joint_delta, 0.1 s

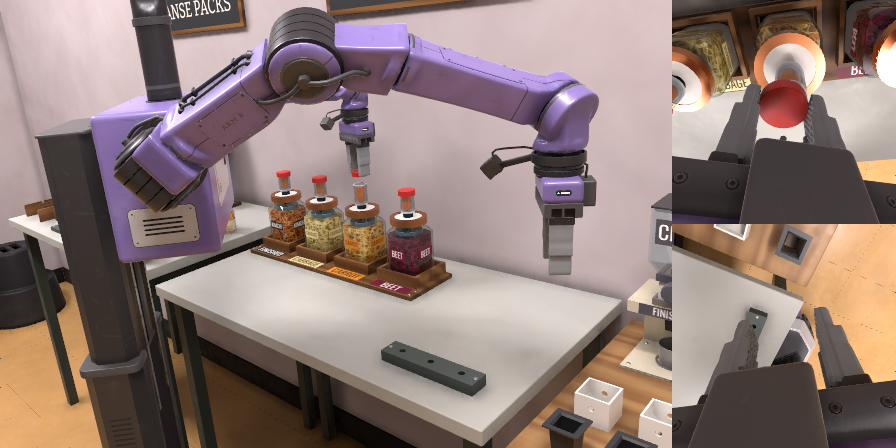R joints 128 26 19 65 -10 -82 44, 616 -360 262, 0 0 -100, -28 -96 0, 51. L joints 127 81 57 117 -48 -111 92, 429 363 254, 0 1 -100, 37 -93 0, 40. Torso joints 800. Base. Camera 263 -1122 593, 6 95 -30, 99 -9 -9

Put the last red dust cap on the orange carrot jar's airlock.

R499500500500500501500500 L479492520506505500460492 B500500500
